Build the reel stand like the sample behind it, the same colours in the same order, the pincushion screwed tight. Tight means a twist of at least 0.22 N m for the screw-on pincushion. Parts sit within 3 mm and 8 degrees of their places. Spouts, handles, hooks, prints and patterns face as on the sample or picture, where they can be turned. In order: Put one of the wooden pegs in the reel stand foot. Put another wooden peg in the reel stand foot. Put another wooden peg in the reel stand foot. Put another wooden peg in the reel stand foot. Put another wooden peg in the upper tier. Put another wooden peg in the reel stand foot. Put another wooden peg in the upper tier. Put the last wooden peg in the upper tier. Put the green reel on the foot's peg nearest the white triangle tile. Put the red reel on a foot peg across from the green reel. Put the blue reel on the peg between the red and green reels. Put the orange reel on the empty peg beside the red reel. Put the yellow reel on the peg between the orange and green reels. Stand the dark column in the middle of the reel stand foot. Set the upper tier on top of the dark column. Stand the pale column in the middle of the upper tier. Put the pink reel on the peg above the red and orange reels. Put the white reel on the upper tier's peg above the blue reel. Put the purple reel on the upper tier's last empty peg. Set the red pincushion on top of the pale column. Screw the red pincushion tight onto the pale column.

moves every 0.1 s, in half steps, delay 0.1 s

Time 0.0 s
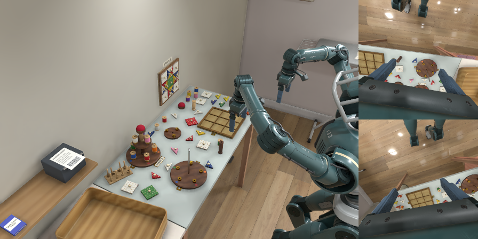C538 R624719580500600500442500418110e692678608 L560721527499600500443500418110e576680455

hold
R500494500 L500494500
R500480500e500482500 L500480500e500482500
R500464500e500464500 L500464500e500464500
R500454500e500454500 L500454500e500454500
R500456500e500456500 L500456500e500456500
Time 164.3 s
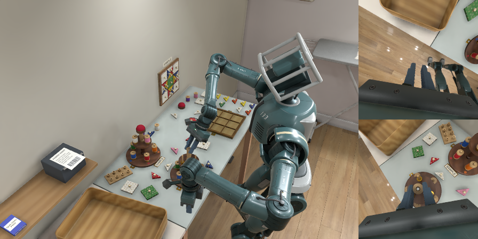C538 R504765529455584469443500582023e544691614 L504749432499600499523501597015e569705397

R500506500
hold
hold
R500500500500500500513
hold
hold
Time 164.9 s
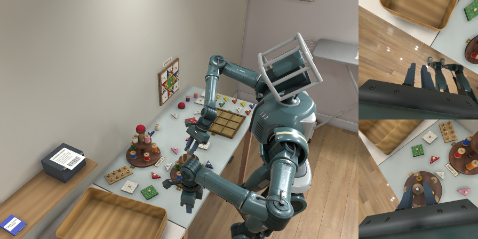C538 R504767529455584469443500582030e544693614 L504749432499600499523501597015e569705397

hold
R500492500
R500476500
R502452508
R502432523500504500500
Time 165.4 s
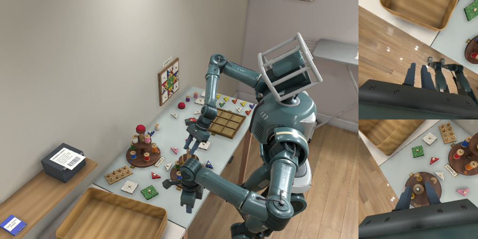C538 R504763529455584469443500582036e544692614 L504749432499600499523501597015e569705397

R503440552501510498500e537460542
R507474584501516498500e546478562
R510508605501520498505e550504575
R509522614501522498500e553514578
R510526612502522497500e556516572
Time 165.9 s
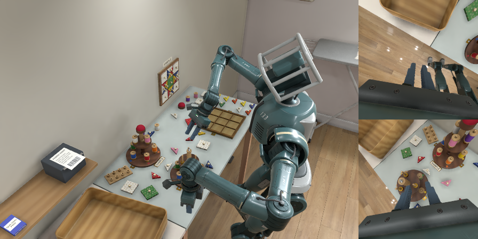C538 R506755549452584475454500589040e554686627 L504749432499600499523501597015e569705397

R510526610502522497500e561520568
R509526611502522497500e564524563
R510524610502520497500e567524558
R510524610501520498500e572526554
R510526612501522498500e575528549
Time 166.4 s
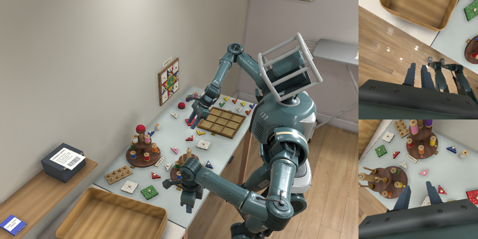C538 R509762578451586486472500596041e571691646 L504749432499600499523501597015e569705397

R510526612501522498500e575532542
R509526611502522497500e575542539
R510526610502522497500e575546535
R510526612501522498500e573538526
R510524612499522497500 Le500500500
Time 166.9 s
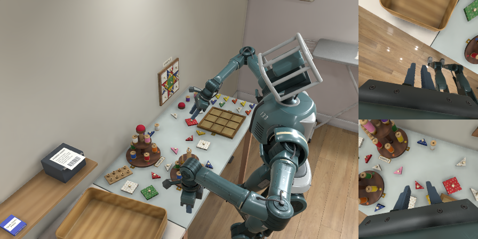C538 R512769608451587496491500600041e591701657 L504749432499600499523501597015e569705397

R510524610499520497500
R510526610502520497500
R510524610501522498500
R510524612501522498500
R510524612499522497500
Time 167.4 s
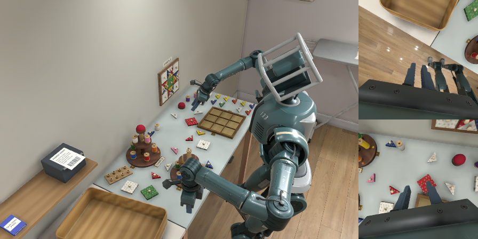C538 R515776638453588505511500599041e607709661 L504749432499600499523501597015e569705397

R510526610499522497500
R510526610501522498500
R511526611501522498500
R511524611499520497500
R511524611499520497500
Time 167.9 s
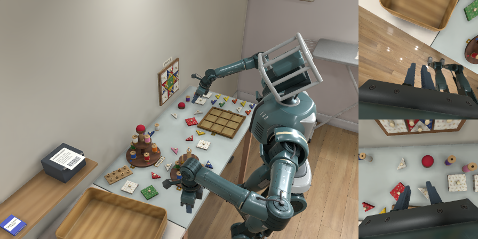C538 R518783667458589514530500595041e613711661 L504749432499600499523501597015e569705397

R511526608501522498500
R510526610501522498500
R511526611499522497500
R511526608499520497500
R510526605501520498500
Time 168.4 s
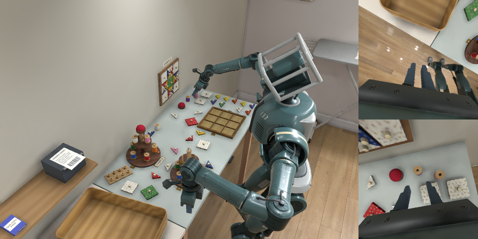C538 R522790697463591521548499588041e608712661 L504749432499600499523501597015e569705397

R509524588501518498500
R506520558500512500500
R504514528500506500500
R501508510
R499502502
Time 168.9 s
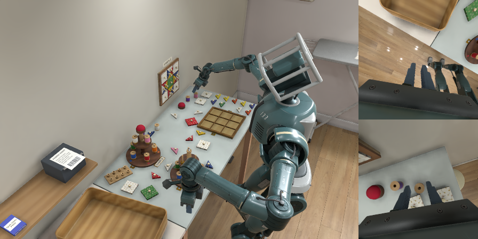C538 R524795713466591525557499582041e598715659 L504749432499600499523501597015e569705397

hold
hold
R503512499
R503526499
R501534498
R501532498
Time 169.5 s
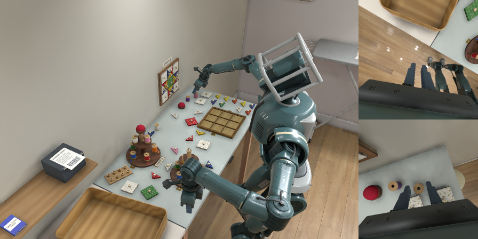C538 R524798713466591525557499582041e597716659 L504749432499600499523501597015e569705397

R500520500
R500510500
hold
hold
R500500500500500500460
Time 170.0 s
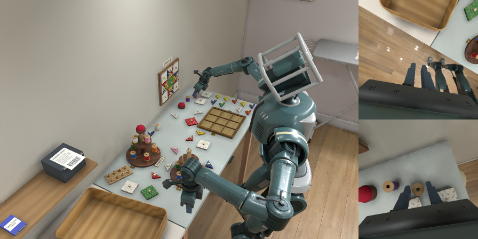C538 R524802713466591525557499582041e595718658 L504749432499600499523501597015e569705397

hold
hold
hold
hold
hold
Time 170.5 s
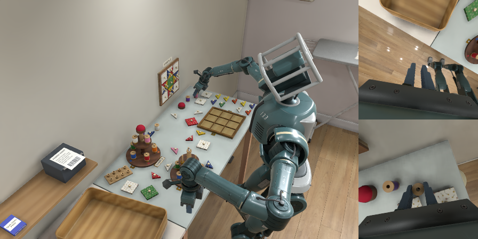C538 R524802713466591525557499582027e595718658 L504749432499600499523501597015e569705397

R500484500
R501464498
R501438487
R502422471
R502430440
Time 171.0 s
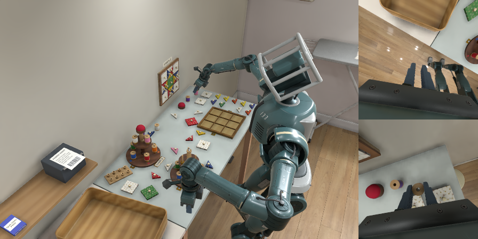C538 R524793711466591525558499582027e599715660 L504749432500600499523501597015e569705397

R504454413
R505472397
R506480391
R506484391
R506486391
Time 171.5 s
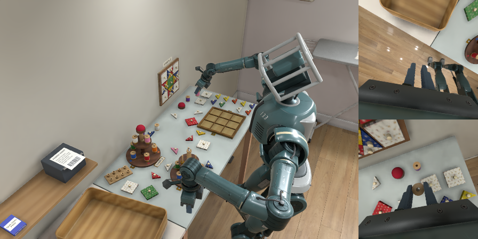C538 R525783687466591525558499582027e614712661 L504749432500600499523501597015e569705397

R506488391
R506486391
R506486391
R505486393
R505486390
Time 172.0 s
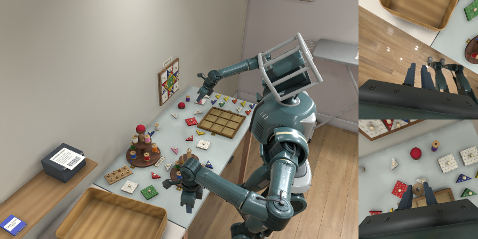C538 R527778655466591525558499582027e616712661 L504749432499600499523501597015e569705397

R506484391e462484500 Le502500501
R506484391
R505484393
R505486393e430482492
R505484393e418476484
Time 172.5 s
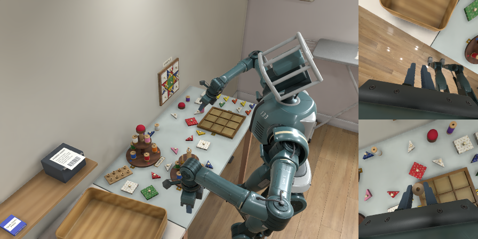C538 R528774626466591525558499582027e602708660 L504749432499600499523501597015e569705397

R505484393e409474479 Le499502502
R506484391e400476468
R506484391e393474457
R506486391e392476447
R505484393e395478437
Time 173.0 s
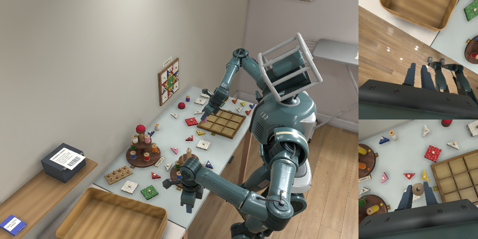C538 R529770600466590525558499582027e581702654 L504749432499600499523501597015e569705397

R505484393e397480427
R500484394e402486416
R493484394e411486407
R482484392e420488401
R474484394e433490400
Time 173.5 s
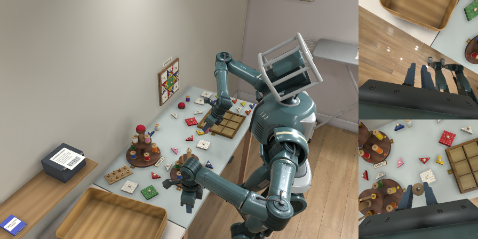C538 R528765571466591525558500582027e554698633 L504749432500600499523501597015e569705397

R468484396e443492399
R463484397
R462484399
R460484398
R461486403
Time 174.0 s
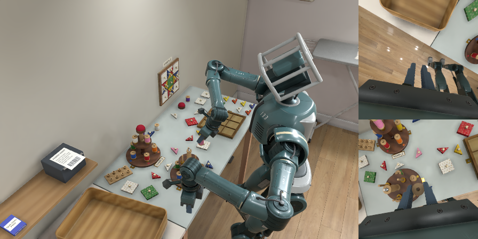C538 R519761544466591525558499581027e540696606 L504749432499600499523501597015e569705397

R464488407
R476496433
R485502463
R492504486
hold
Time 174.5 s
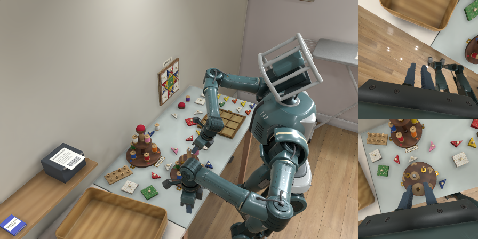C538 R512760526466591525558500582027e536697586 L504749432499600499523501597015e569705397

hold
hold
R499502502
R498506503
R499510502
R502516501
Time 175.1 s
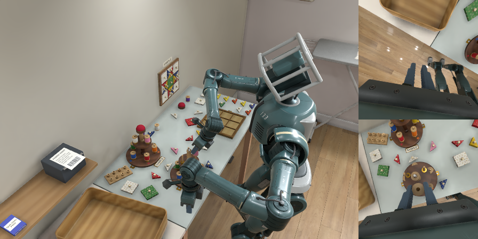C538 R512761526465591525558500582027e536697586 L504749432499600499523501597015e569705397

R502528501
R500540500
R498542499
R500540500
R500528500
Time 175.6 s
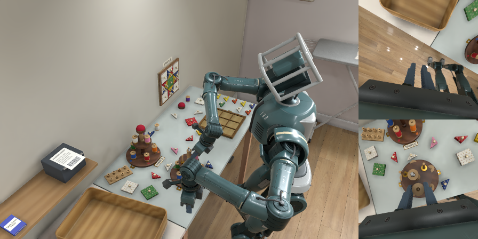C538 R512769526465591525558500582027e535702585 L504749432499600499523501597015e569705397

R500516500
hold
R500500500
hold
hold
R500500500500500500514
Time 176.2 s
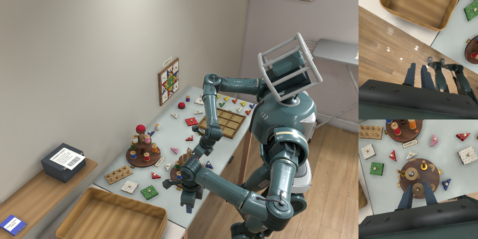C538 R512772526465590525558500582027e535704585 L504749432499600499523501597015e569705397

hold
hold
hold
R500496500
R500482500
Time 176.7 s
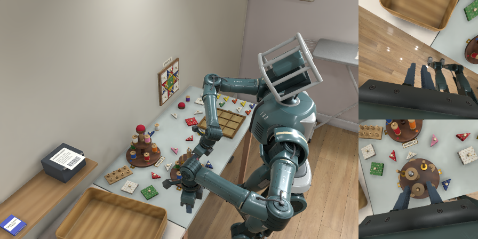C538 R512772526465590525558500582041e535704585 L504749432499600499523501597015e569705397

R500462500
R500432500
R497410505
R484416533
R469442561
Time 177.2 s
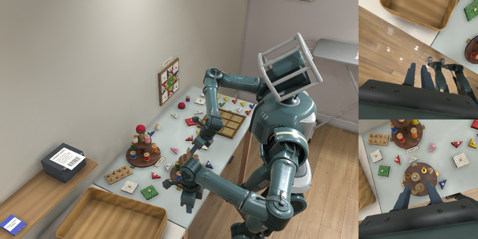C538 R512756527465591524558500582041e536697587 L504749432499600499523501597015e569705397

R457486581e514486572
R451522590
R449540593
R449544593
R450544592
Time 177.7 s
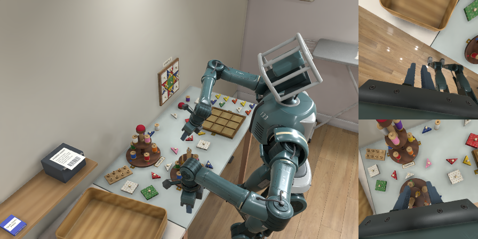C538 R500757550466591525558500582041e540695605 L504749432499600499523501597015e569706397

R451544590
R450544592
R449544593
R449544593
R450542592
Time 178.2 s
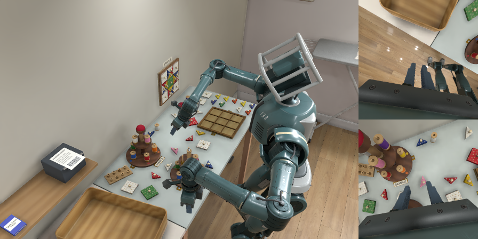C538 R487770575466591525558499582041e545703621 L504749432499600499523501597015e569706397

R449544593e517518529
R450542592
R449544593
R450544592
R450542592
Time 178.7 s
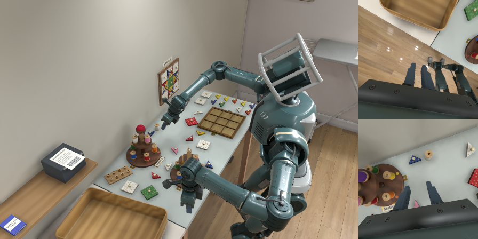C538 R472783602466591525558499582041e550711629 L504749432499600499523501597015e569706397

R449542591
R450542589
R454540582
R466534559
R480526532
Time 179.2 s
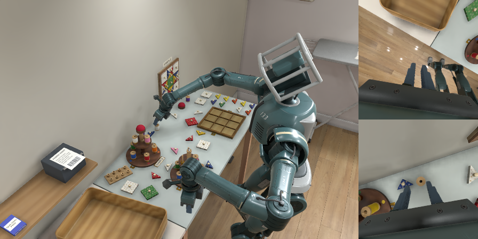C538 R461793623466591525558499582041e549718627 L504749432499600499523501597015e569706397

R491514511
hold
hold
hold
R500512500
R500526500
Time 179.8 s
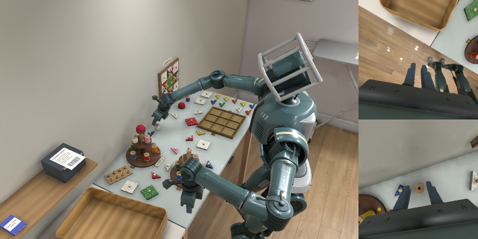C538 R459795626466591525558499582041e548721625 L504749432499600499523501597015e569706397

R501534498
R501530498
R501522498
R500512500
hold
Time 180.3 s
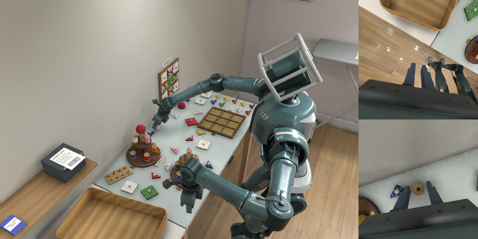C538 R460802626466591525558499582041e547725623 L504749432499600499523501597015e569706397

hold
R500500500500500500460
R500500500500500500460
R500500500500500500464
hold
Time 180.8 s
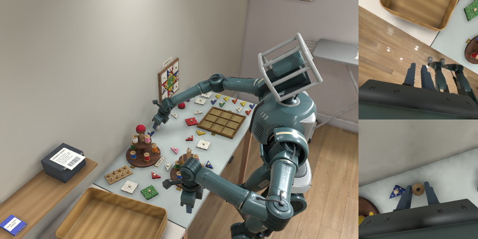C538 R460803626466591525558499582028e547725623 L504749432499600499523501597015e569706397

hold
hold
R500484500
R501464498
R503436492500498500500
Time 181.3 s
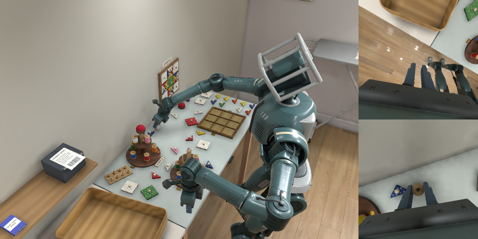C538 R460800626466591525557499582027e547725623 L504749432500600499523501597015e569706397

R509422477500492500500
R518428448500482500500
R529446419500472500500e514456523 Le500500500
R534462403501466498500
R536468400499464497500
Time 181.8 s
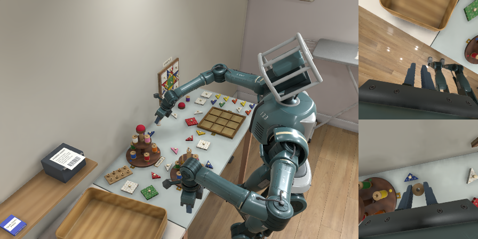C538 R464784613462590520544499590027e551714630 L504749432500600499523501597015e569706397

R537472398498464499500
R536472400498466499500
R536472400498466499500
R536472396500464500500
R537474398500464500500e489482484
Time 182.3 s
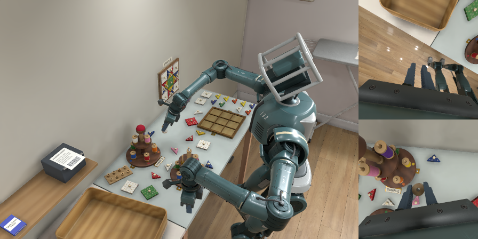C538 R473776586458591506513499599027e551708631 L504749432500600499523501597015e569706397

R536472400498464499500e488476481
R537470398498464499500
R540472398500466500500
R540472398500466500500
R538474401500464500500
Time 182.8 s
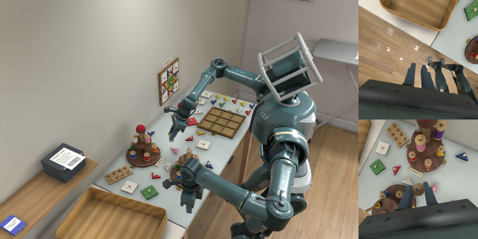C538 R485767556459591491478499597027e546703623 L504749432499600499523501597015e569706397

R536472400500464500500
R539472399498464499500
R539472399498466499500
R534476411500468500500e483482452
R524486435500478500500e487490464
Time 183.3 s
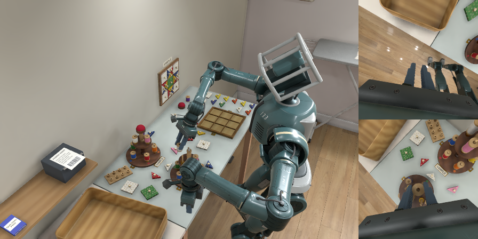C538 R493761532463591480450500587027e542701613 L504749432499600499523501597015e569706397

R515500465500488500500e492500479
R506504487497494501500
hold
R500500500500500500500
hold
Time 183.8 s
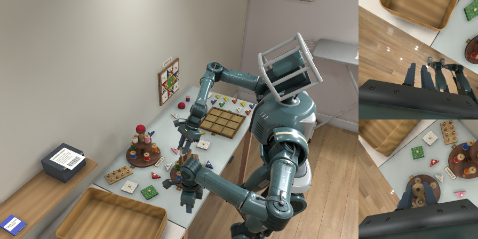C538 R496760525465590475443500582027e540700608 L504749432499600499523501597015e569706397

hold
R499506502
R500514500503502499500
R500526500
R498534499500500500500
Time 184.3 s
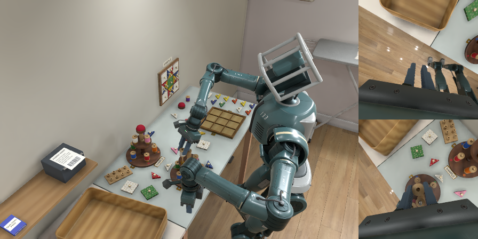C538 R496762525465591477443499582027e539700607 L504749432499600499523501597015e569706397

R500542500
R500546500
R501536498
R501518498
hold
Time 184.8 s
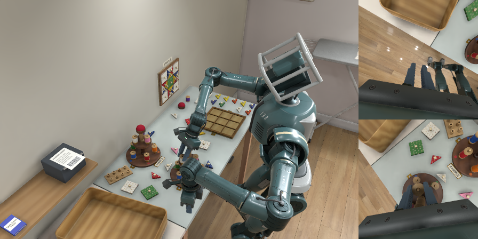C538 R496772524465591477443499582027e539706606 L504749432499600499523501597015e569706397

R500500500
hold
hold
R500500500500500500514
hold
hold
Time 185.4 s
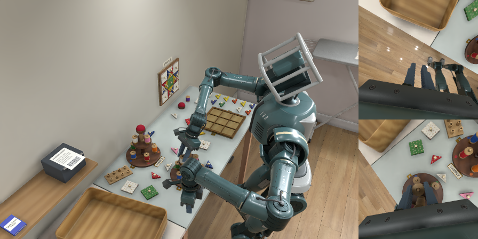C538 R496773524465591477443499582033e539706606 L504749432499600499523501597015e569706397

hold
R500492500
R500476500
R501448503
R501420506
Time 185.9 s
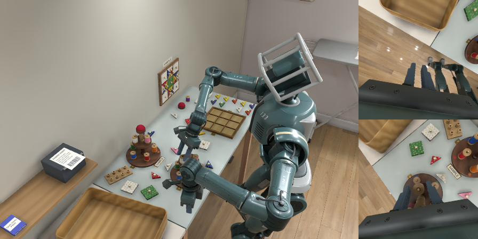C538 R496769524465591477443499582041e539705607 L504749432499600499523501597015e569706397

R502418527500508500500
R503444563499518502500e526462549
R503480594498524503500e536480572
R505506606498528503500e543498583
R506522612498530503500e547508581
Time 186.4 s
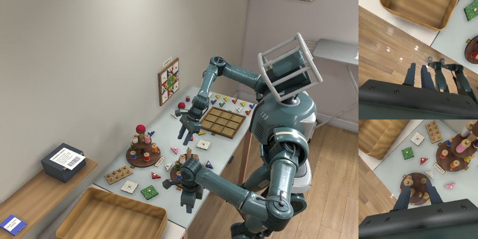C538 R497755539461590481455499589041e544696617 L504749432499600499523501597015e569706397

R505526609500530504500
R505526609500530504500
R507526610500528504500
R507526610500528504500
R507526610500530504500e561514557
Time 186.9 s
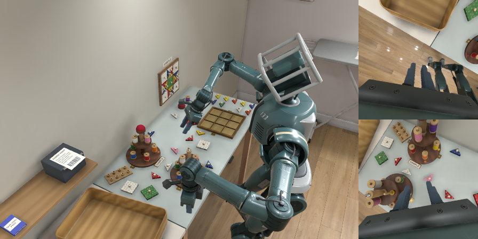C538 R499762569453588491480499598041e558700637 L504749432499600499523501597015e569706397

R507526610500530504500e563512551
R506524612500530504500e565518547
R506526612501530503500e564520542
R506526612502528504500e562516536
R507526610502526504500e563516532
